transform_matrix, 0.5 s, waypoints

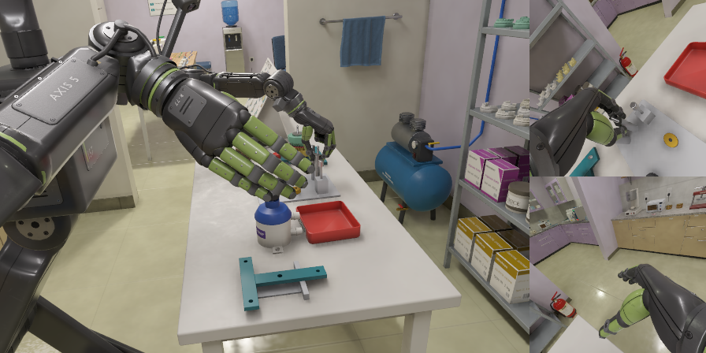R 419 -345 328, 73 18 -66, 24 -97 0, 96, tips 15 -12 123, 21 106 124, 4 106 125, -13 107 122, -28 104 102. L 607 212 92, 1 0 -100, -94 33 -1, 10, tips 14 -30 124, 24 -55 126, 6 -55 125, -9 -41 58, -21 -40 52. Base. Camera 355 -784 497, 9 91 -41, 99 -13 -6
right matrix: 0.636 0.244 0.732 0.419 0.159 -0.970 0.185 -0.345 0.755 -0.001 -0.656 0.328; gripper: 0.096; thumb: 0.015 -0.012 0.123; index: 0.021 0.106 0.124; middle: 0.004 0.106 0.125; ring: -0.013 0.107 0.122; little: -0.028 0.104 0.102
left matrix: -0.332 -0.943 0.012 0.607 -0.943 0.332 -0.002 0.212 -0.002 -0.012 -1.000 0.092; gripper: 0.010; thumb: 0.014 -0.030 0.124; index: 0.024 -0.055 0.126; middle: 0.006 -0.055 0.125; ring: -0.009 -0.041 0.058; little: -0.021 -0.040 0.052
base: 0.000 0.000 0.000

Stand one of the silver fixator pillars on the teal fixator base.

right matrix: 0.632 0.251 0.733 0.419 0.169 -0.968 0.186 -0.345 0.756 0.006 -0.655 0.328
left matrix: -0.061 -0.998 0.012 0.652 -0.998 0.061 0.000 0.237 -0.001 -0.012 -1.000 0.130; gripper: 0.000; thumb: 0.016 -0.046 0.119; index: 0.022 -0.045 0.122; middle: 0.006 -0.049 0.122; ring: -0.010 -0.044 0.056; little: -0.021 -0.042 0.051
base: 0.000 -0.001 0.000
